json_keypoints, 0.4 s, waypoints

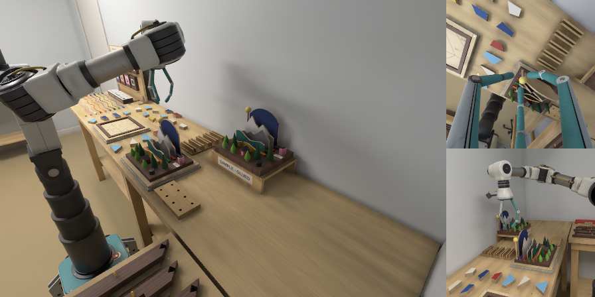R 490 -5 241, -1 0 -100, -2 -100 0, 35, tips 0 -24 200, 21 12 200, -21 12 199. Base. Camera 31 -996 554, 56 67 -48, 76 -65 -2
{"arm": {"points": [491.2, -5.1, 361.3, 490.3, 22.9, 241.4, 489.4, -32.2, 241.2], "thumb": [0.0, -24.0, 199.6], "index": [20.9, 11.7, 199.7], "middle": [-20.8, 12.0, 199.2]}, "base": [0.0, 0.0, 0.000]}

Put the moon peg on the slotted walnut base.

{"arm": {"points": [493.8, -3.6, 365.5, 493.4, 24.5, 245.6, 492.4, -30.5, 245.3], "index": [20.8, 11.6, 199.8], "middle": [-20.3, 11.7, 199.1]}, "base": [0.0, -0.2, 0.000]}
